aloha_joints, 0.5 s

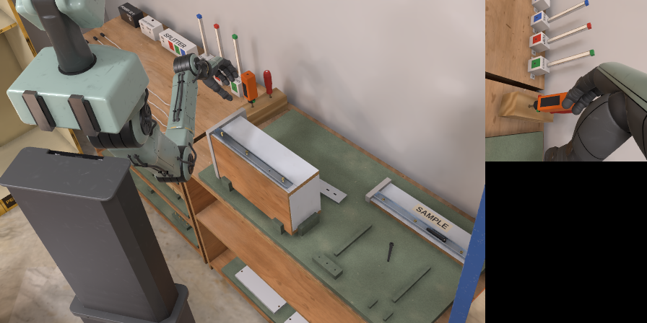R joints -10 25 85 -19 -66 -18, 764 44 1033, 19 -47 -86, 95 33 3, 66, tips 20 14 149, 27 98 150, 5 100 150, -16 100 146. Torso joints 794. Base. Camera -665 -580 2252, 64 28 -71, 27 -95 -13
[-0.177, 0.436, 1.488, -0.337, -1.159, -0.318, 0.58, 0.020, 0.014, 0.149, 0.027, 0.098, 0.150, 0.005, 0.100, 0.150, -0.016, 0.100, 0.146, 0.794, 0.000, 0.000, 0.000]

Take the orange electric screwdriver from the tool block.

[-0.117, 0.526, 1.147, -0.058, -0.709, -0.935, 0.58, 0.020, 0.013, 0.149, 0.028, 0.098, 0.150, 0.005, 0.099, 0.150, -0.016, 0.100, 0.146, 0.794, 0.000, 0.000, 0.000]
